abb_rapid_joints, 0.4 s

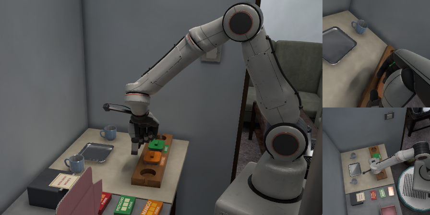R joints -13 21 114 -56 53 92, 588 32 78, -7 12 -99, 45 -88 -14, 24, tips 24 35 154, 24 98 156, 9 62 105, -14 57 94, -31 55 85. Torso joints 474. Base. Camera -96 914 708, 51 -78 -37, -83 -56 4
MoveAbsJ [-13.2,21.1,114.3,-55.6,53.4,91.8], vmax, fine, tool0;
g_MoveTo 23.7;
Set_thumb [23.8,35.0,154.4];
Set_index [23.6,98.3,156.2];
Set_middle [8.6,61.6,105.3];
Set_ring [-13.7,57.1,93.8];
Set_little [-30.6,55.0,84.6];
Set_torso [474.2];
Set_base [0.0,0.0,0.0];

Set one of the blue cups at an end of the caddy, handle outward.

MoveAbsJ [-13.1,21.0,114.5,-55.5,53.1,91.9], vmax, fine, tool0;
g_MoveTo 33.5;
Set_thumb [23.8,24.5,166.4];
Set_index [24.1,112.9,170.3];
Set_middle [8.1,63.6,124.8];
Set_ring [-13.7,56.5,93.1];
Set_little [-30.1,55.4,84.0];
Set_base [0.1,0.0,0.0];
